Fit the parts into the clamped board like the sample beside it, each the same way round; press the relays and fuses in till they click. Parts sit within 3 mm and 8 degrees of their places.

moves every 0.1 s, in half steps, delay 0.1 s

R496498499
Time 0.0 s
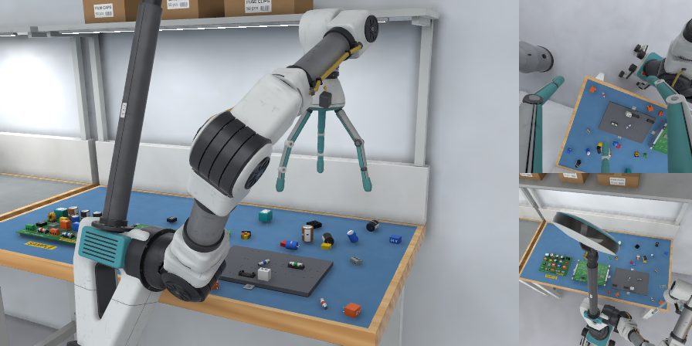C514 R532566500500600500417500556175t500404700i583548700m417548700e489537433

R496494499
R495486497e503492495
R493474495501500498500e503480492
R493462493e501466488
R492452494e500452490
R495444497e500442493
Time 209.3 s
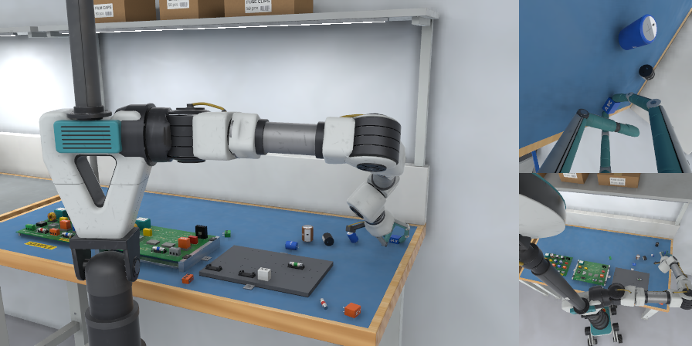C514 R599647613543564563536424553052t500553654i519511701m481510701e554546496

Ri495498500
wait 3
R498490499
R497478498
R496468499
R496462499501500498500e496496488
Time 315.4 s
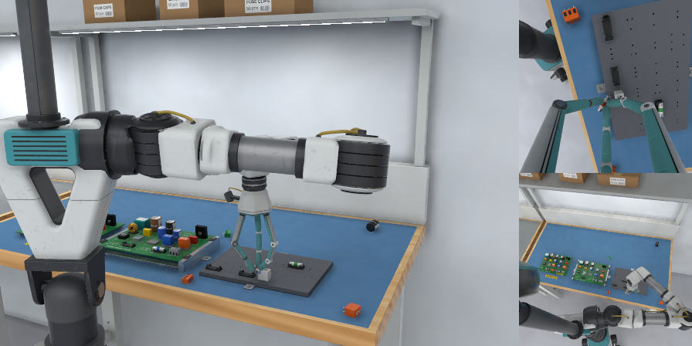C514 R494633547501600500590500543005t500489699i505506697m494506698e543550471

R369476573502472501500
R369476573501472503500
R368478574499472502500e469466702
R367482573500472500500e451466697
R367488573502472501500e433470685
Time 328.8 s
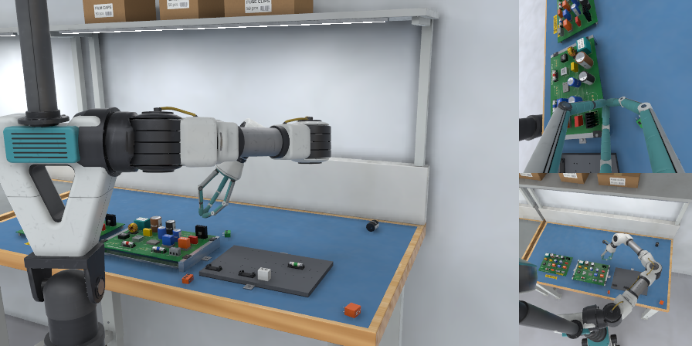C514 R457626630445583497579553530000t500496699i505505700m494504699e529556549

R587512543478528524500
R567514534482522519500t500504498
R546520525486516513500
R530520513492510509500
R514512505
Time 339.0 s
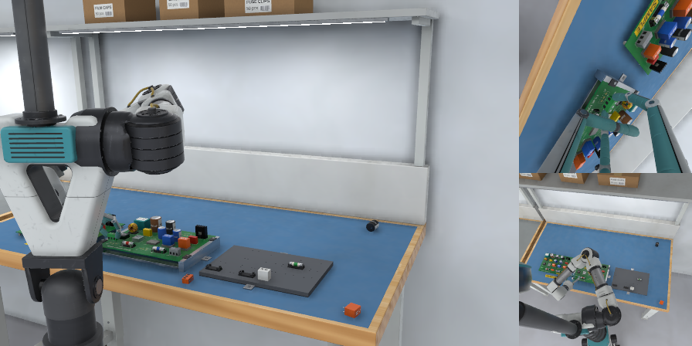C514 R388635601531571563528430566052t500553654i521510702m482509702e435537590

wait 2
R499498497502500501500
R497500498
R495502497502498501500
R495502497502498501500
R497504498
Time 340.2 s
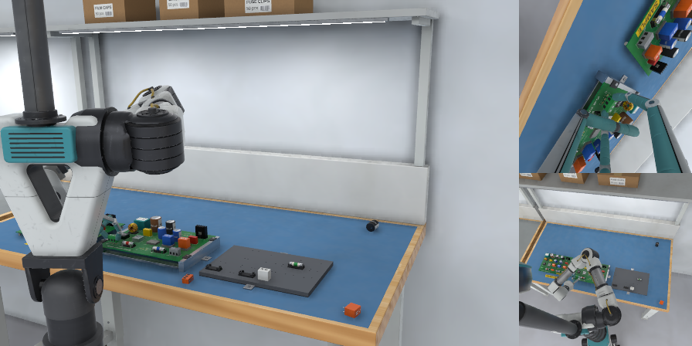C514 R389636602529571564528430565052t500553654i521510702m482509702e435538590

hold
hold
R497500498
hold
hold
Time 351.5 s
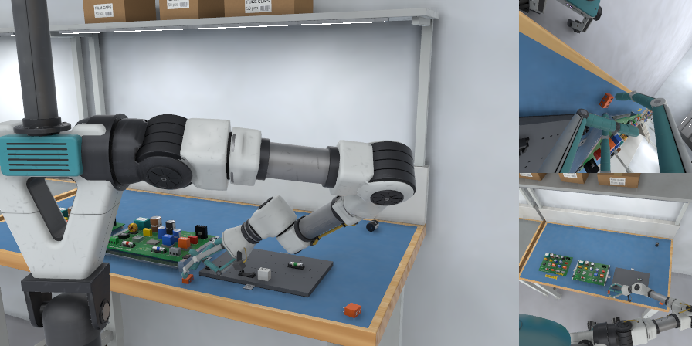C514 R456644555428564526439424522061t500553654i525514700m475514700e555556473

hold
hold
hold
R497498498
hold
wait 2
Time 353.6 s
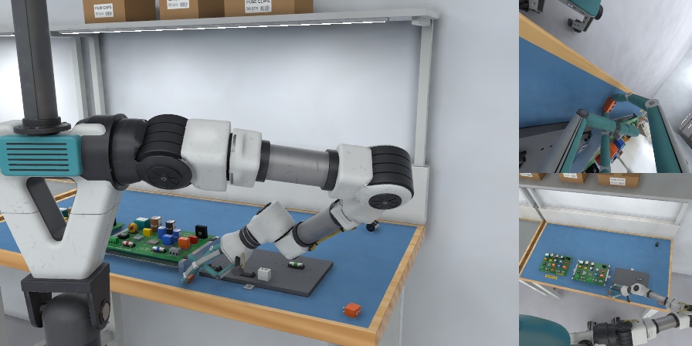C514 R455647555428564526439424522052t500553654i519510701m480510701e555558474

R496462499
R494470498
hold
hold
hold
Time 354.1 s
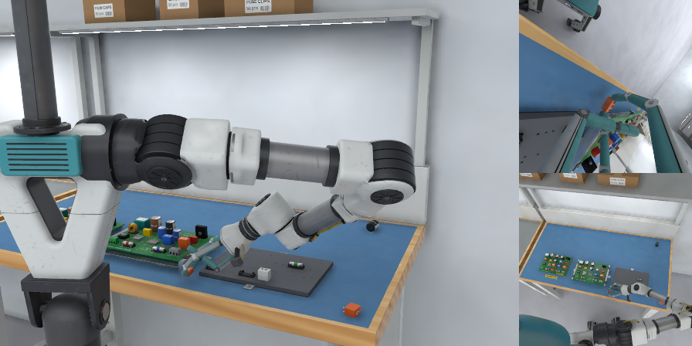C514 R455641555428565526439424522051t500553654i520510701m480509701e555555472

hold
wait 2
R482488512512494486500
R467476523525486471500
R452466535535478456500
R444464542541474448500e491516572
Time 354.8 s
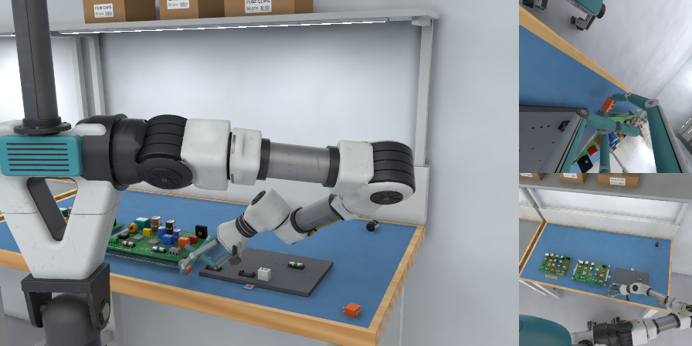C514 R453640557431567528434426515051t500553654i520510701m480509701e555555474

R444464546543470442500e484516596
R442462552543468438500e478520616
R441460554541466434500
R438458554540466432500
R436458553535466432500
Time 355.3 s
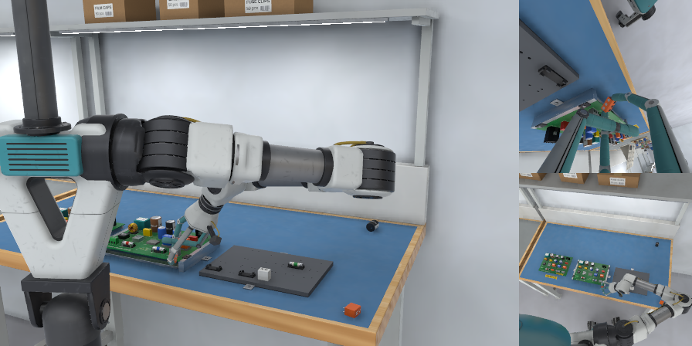C514 R443634567454581537411459479051t500553654i520510701m481509701e551560496

R435460552532464430500
R433468551529464427500e385498680
R431478550524462427500e366486672
R430486549522462426500e353476659
R428492548518462425500e342470641
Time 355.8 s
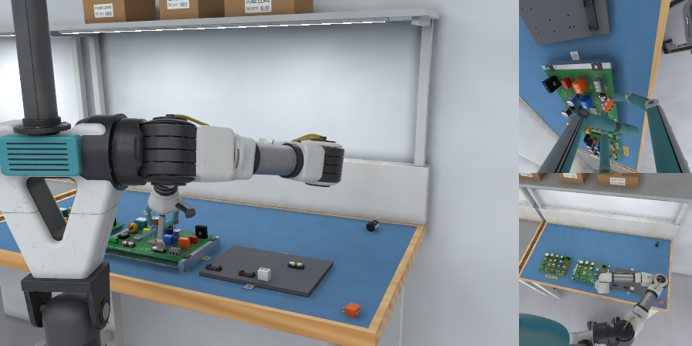C514 R431627579485586549414513451051t500553654i520510701m481509701e529563533

R429496546514462424500e335466622
R429498546511464425500e332460602
R435502540506468431500e339448581
R443504533505472440500e355428562
R461516524502482458500e389430540
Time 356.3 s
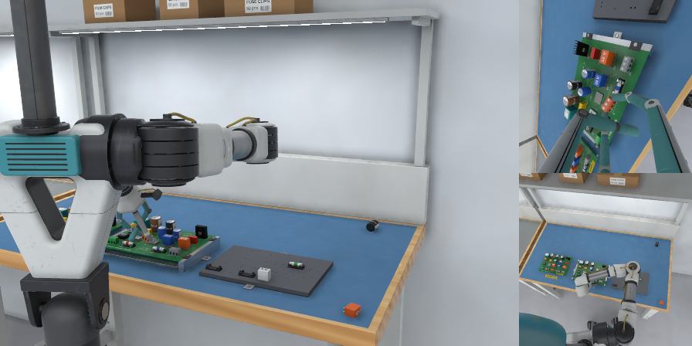C514 R419627590516580557449556435051t500553654i520510701m481509701e494556559

R478528514503488475500e428460520
R491528506501496488500e467486509
hold
hold
hold
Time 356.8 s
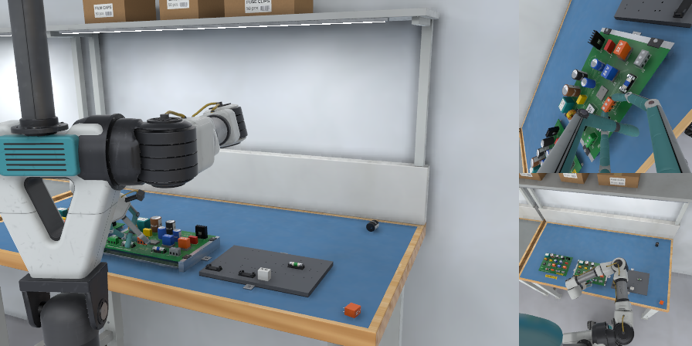C514 R415631594527575560467566432051t500553654i520510701m481509701e478547565

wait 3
R498500496
R498504496497498501500
R495506497494496501500
R497506498
R497504498
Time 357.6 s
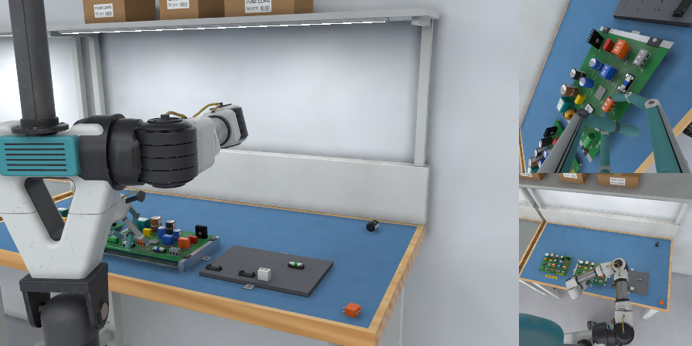C514 R415632593526576559468565431051t500553654i520510701m481509701e479548565

R498504499
R497504501
R497504501
R497504501
R498504499
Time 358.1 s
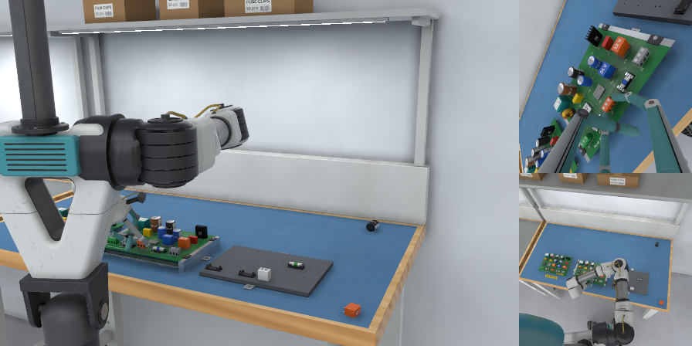C514 R414633593525577559468564430051t500553654i520510701m481509701e479548564

R498504499
hold
hold
hold
hold
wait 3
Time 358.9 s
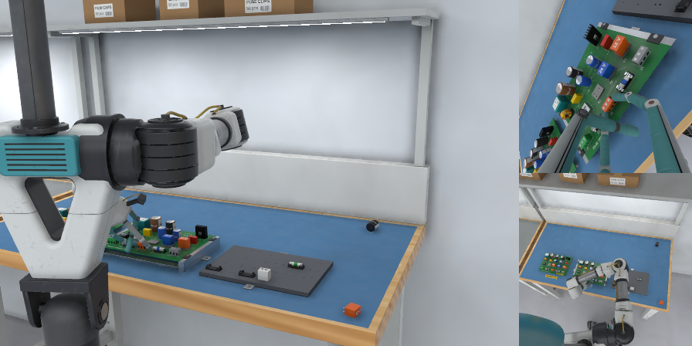C514 R414634593525577559468564430051t500553654i520509701m481509701e479549564

hold
R497500498
R497502498
R497504498
hold
R498502499
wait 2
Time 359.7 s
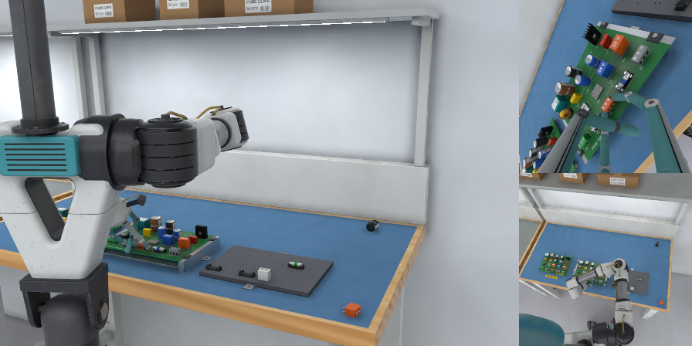C514 R414635593525577559468564430051t500553654i520509701m481508701e479549564

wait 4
Ri503502500m494504500
Ri505503500
Ri506504500m494504500
Ri503502500m498501500
Ri499501499m501501499
Rm502500499
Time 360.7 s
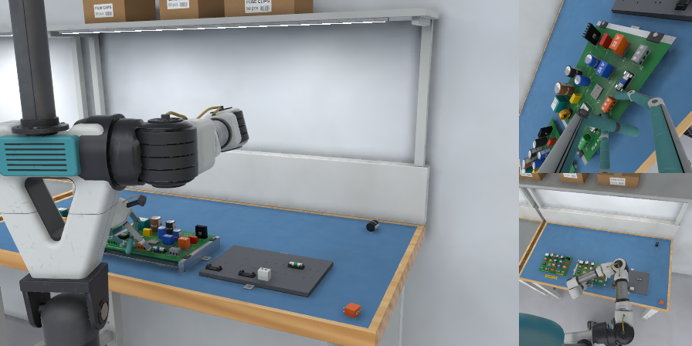C514 R414635593525577559468564430059t500553654i525512701m475512701e479550564

hold
Ri499501499m501500499
Rm500501499
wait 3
R497464498
R497432498
R497414498
R499422497
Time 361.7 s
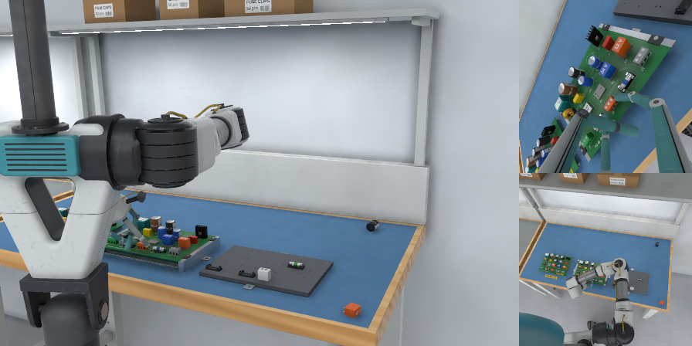C514 R414631594525577559468564430058t500553654i523513700m477513699e479547564

R499448497
R498472499
hold
R497496498
hold
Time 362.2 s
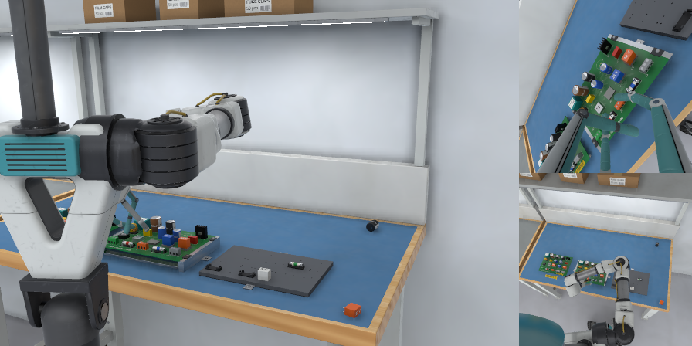C514 R414621593525577559468564430058t500553654i523513700m477513699e481542564

hold
hold
B500499500
B497492500
B493478500
B488463500
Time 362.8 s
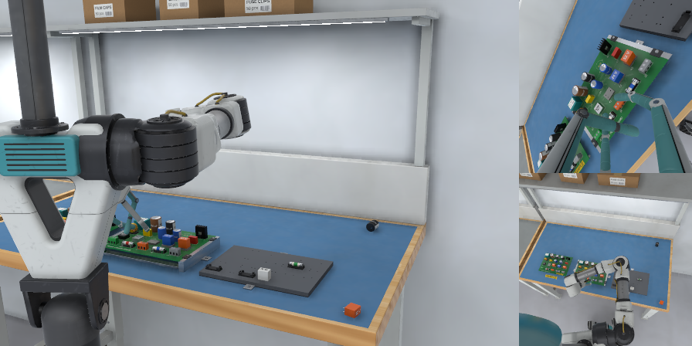C514 R415621593526577559468564430058t500553654i523513700m477513699e482542564

B485452500
B483446500
B482446500
B484453500
B487463500
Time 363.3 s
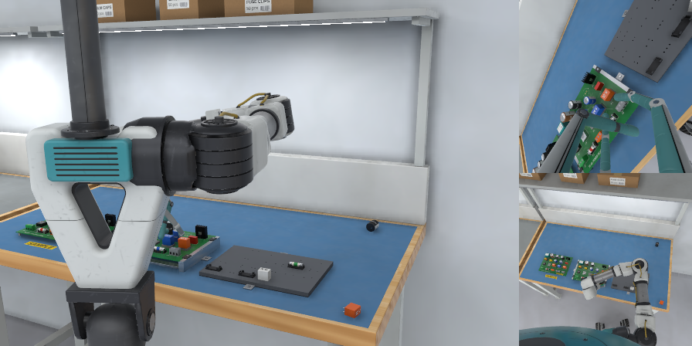C514 R443621581525577559468564430058t500553654i523513700m477513699e508541553

B491477500
B496491500
hold
hold
hold
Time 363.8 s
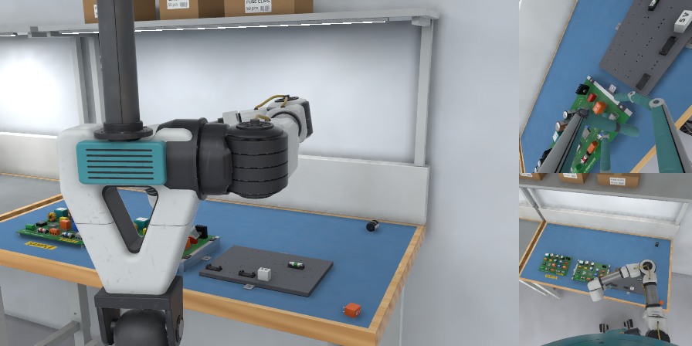C514 R450621578525577559468564430058t500553654i523513700m477513699e515542549

hold
hold
hold
hold
hold
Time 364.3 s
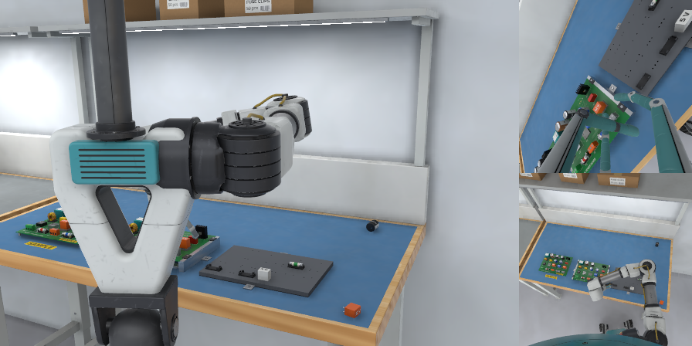C514 R451621578525577559468564430058t500553654i523513700m477513699e517542549

hold
hold
hold
hold
R511472491498496499500
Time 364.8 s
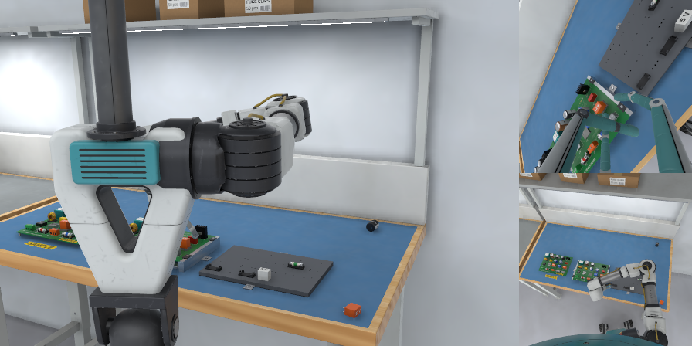C514 R450621578525577559468564430058t500553654i523513700m477513699e517542549

R528452481494490498500
R563452461488480496500
R592472445483472496500
R614494433480464494500
R621506428479460495500
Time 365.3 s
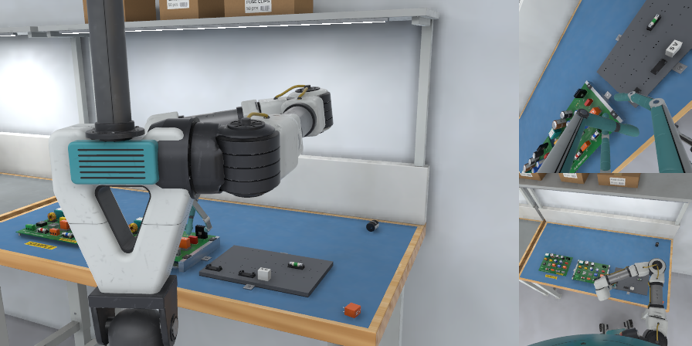C514 R461614571520581556478559422058t500553654i523513700m477513699e529537545

R623512425479460495500e671488390
R623516425479460495500e668490366
R620516425482458495500e664494341
R620516425483458496500
R618516424485458497500
